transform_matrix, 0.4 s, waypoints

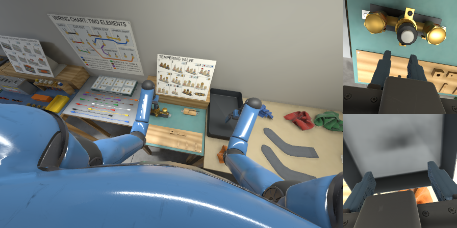R 531 -360 142, 0 0 -100, 0 -100 0, 94. L 543 236 153, 0 0 -100, 0 -100 0, 32. Base. Head 11 60. Camera 97 12 882, 49 9 -87, 19 -98 0
right matrix: 1.000 0.004 -0.004 0.531 0.004 -1.000 0.003 -0.360 -0.004 -0.003 -1.000 0.142; gripper: 0.094
left matrix: 1.000 0.003 0.004 0.543 0.003 -1.000 0.000 0.236 0.004 0.000 -1.000 0.153; gripper: 0.032
base: 0.000 0.000 0.000
head: 0.188 1.050

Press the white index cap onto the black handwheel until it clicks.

right matrix: 1.000 0.006 -0.002 0.531 0.006 -1.000 0.003 -0.360 -0.002 -0.003 -1.000 0.142
left matrix: 1.000 0.003 -0.001 0.456 0.003 -1.000 -0.002 0.252 -0.001 0.002 -1.000 0.138; gripper: 0.072
head: 0.187 1.050
